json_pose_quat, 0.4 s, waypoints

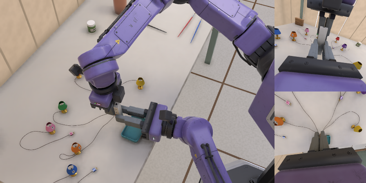R 509 -282 80, -8 -8 -99, -62 -78 11, 7. L 484 -261 70, 80 -59 -3, -59 -80 11, 19. Camera 590 196 774, -20 -58 -79, -94 33 -1
{"right": {"position": [0.509, -0.282, 0.080], "rotation": [0.050, 0.943, -0.329, -0.026], "gripper": 0.007}, "left": {"position": [0.484, -0.261, 0.070], "rotation": [0.254, 0.693, -0.187, 0.648], "gripper": 0.019}}

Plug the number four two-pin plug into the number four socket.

{"right": {"position": [0.507, -0.280, 0.080], "rotation": [0.047, 0.943, -0.329, -0.029], "gripper": 0.000}, "left": {"position": [0.486, -0.261, 0.071], "rotation": [0.255, 0.692, -0.186, 0.649], "gripper": 0.000}}
